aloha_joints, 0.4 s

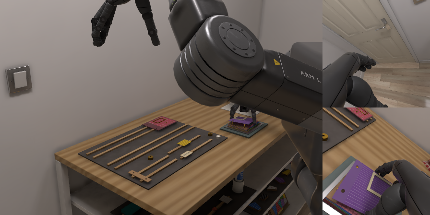R joints -46 35 71 77 84 -64 -38, 76 -714 40, 9 12 -99, 89 -46 2, 96, tips 15 -8 124, 24 103 125, 6 104 125, -10 40 66, -22 39 59. L joints 111 22 -61 88 74 -112 59, 465 82 531, 0 0 -100, -100 0 0, 96, tips 15 12 123, 21 -106 124, 4 -106 125, -13 -107 122, -28 -104 102. Torso joints 362. Base. Camera 331 787 646, 8 -93 -35, -100 -9 0
[1.944, 0.392, -1.063, 1.542, 1.286, -1.948, 1.031, 1.00, 0.015, 0.012, 0.123, 0.021, -0.106, 0.124, 0.004, -0.106, 0.125, -0.013, -0.107, 0.122, -0.028, -0.104, 0.102, -0.795, 0.612, 1.233, 1.348, 1.460, -1.119, -0.667, 1.00, 0.015, -0.008, 0.124, 0.024, 0.103, 0.125, 0.006, 0.104, 0.125, -0.010, 0.040, 0.066, -0.022, 0.039, 0.059, 0.362, 0.000, 0.000, 0.000]

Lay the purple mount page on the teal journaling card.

[1.945, 0.392, -1.063, 1.542, 1.286, -1.948, 1.031, 1.00, 0.015, 0.012, 0.123, 0.021, -0.106, 0.124, 0.004, -0.106, 0.125, -0.013, -0.107, 0.122, -0.028, -0.104, 0.102, -0.796, 0.612, 1.233, 1.349, 1.460, -1.119, -0.666, 0.81, 0.015, 0.001, 0.126, 0.024, 0.097, 0.126, 0.007, 0.099, 0.125, -0.010, 0.040, 0.064, -0.021, 0.040, 0.058, 0.362, 0.000, 0.000, 0.000]
